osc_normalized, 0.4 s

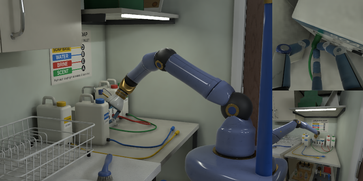R 710 -106 954, 42 45 -79, 0 -87 -50, 16, tips 0 -29 148, 9 1 145, -9 2 148. Camera -163 1237 1389, 45 -88 -17, -89 -45 -1

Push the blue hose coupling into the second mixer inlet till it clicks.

[-0.265, -0.298, 0.170, -0.040, 0.101, -0.139, 0.69, 0.000, -0.054, -0.003, -0.001, 0.027, 0.011, 0.000, 0.029, -0.001]
